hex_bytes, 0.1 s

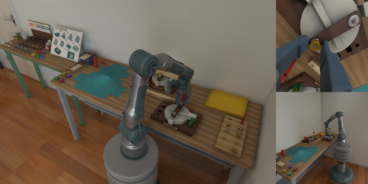R 257 885 987, -5 100 0, -99 -5 -13, 33. Base. Camera 987, -1 62 78, 100 2 0

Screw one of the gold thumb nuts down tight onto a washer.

8297FD80180D823538A29800800800
